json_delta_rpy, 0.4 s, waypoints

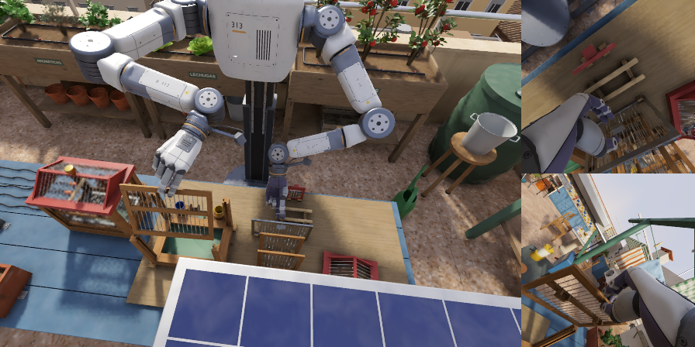R 645 -115 403, 47 -43 -77, 86 4 51, 1, tips 14 37 124, 25 52 126, 5 55 125, -10 43 56, -22 42 51. L 507 168 96, 95 14 -27, 27 3 96, 31, tips 15 -24 124, 24 -70 125, 6 -70 125, -10 -40 66, -21 -39 60. Base. Camera 939 132 923, -59 -6 -81, -14 99 3

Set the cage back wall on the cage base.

{"right": {"position": {"x": 0.5, "y": 0.6, "z": -9.8}, "rotation": {"roll": 0.4, "pitch": -2.4, "yaw": -1.6}, "grip": 0.00, "thumb": {"thumb_x": 3.7, "thumb_y": 17.0, "thumb_z": -6.0}, "index": {"index_x": -2.7, "index_y": -9.2, "index_z": -3.7}, "middle": {"middle_x": -0.3, "middle_y": -7.9, "middle_z": -4.0}, "ring": {"ring_x": -0.2, "ring_y": -0.6, "ring_z": 0.2}, "little": {"little_x": 0.6, "little_y": -0.5, "little_z": 0.3}}, "left": {"position": {"x": 0.1, "y": -0.1, "z": 0.3}, "thumb": {"thumb_x": 0.0, "thumb_y": 0.1, "thumb_z": 0.0}, "index": {"index_x": -0.2, "index_y": -0.3, "index_z": -0.1}, "ring": {"ring_x": 0.0, "ring_y": -0.1, "ring_z": -0.2}, "little": {"little_x": 0.6, "little_y": 0.0, "little_z": -0.6}}, "base": {"forward": 0.0, "left": 0.1, "turn_left": 0.0}}
